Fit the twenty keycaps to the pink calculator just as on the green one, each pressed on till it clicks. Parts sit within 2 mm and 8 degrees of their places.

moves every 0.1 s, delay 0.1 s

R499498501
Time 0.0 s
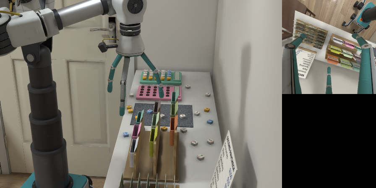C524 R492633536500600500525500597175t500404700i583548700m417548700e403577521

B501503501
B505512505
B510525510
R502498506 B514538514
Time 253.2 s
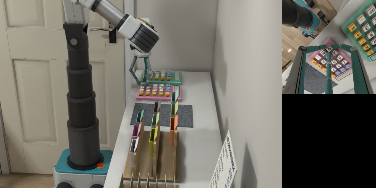C524 R502703731500600499598500519022t500483699i515509699m484509699e502617641

R499503501i497499500m504499499
R500503501
hold
hold
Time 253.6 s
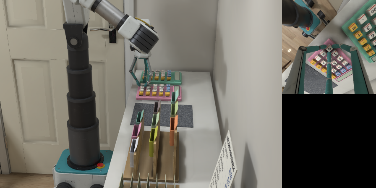C524 R502704731500600499598500519022t500483699i516509700m485510699e502618641

R499500501
hold
hold
Rt500501500i498499500m502499500
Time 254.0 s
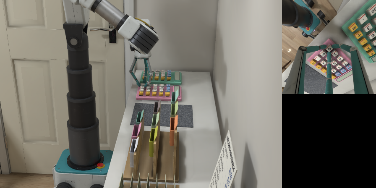C524 R502704731501600499598500519022t500483699i515509700m485510700e502618641

Rt500499500i500499500m500499500
Ri501501500m499500500
Rt500498500i502501500m498501500
Rt500498500i502502500
Ri501501500
Rm497502500
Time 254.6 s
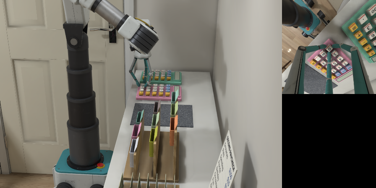C524 R502704731500600499598500519026t500481699i518511700m484510699e502618641

hold
R499497501
R500494501m497502501
R499490501m496502501
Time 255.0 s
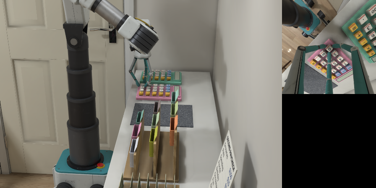C524 R502704731500600499598500519027t500480699i518511700m483511699e502618641

R498487502
R495488506m499500500
R491492511500500500500t500499500m501499500
R489497514m502498500
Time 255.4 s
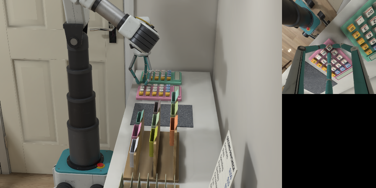C524 R502700732501600500598500519029t500480699i518511700m481512700e502617642

R490501512
R493506508
R496513504
R498517503e497505501
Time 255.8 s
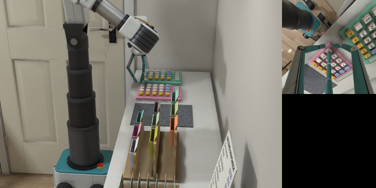C524 R499701735500600500598500519028t500479699i518511700m482510700e502618645

R498520502e496505500
R497521501m500502502
R496519501501500502500m500503504
Rm500505506
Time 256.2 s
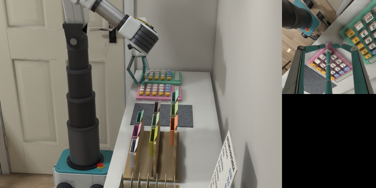C524 R500703735502600499598498519027t500479699i518511700m482507694e502619646

Rm499506508
Rm499507509
Rm499507510
Rm498508511
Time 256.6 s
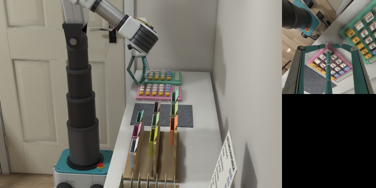C524 R500703735503600499598498519027t500479699i518511700m483507694e502619646

R495512502t500493500i506503500m491513511
R495504502t500487500i511506500m484518510
R495493501502502503500t500483500i515508500m477522508
R497481500502505502500t500483500i515509499m470526505
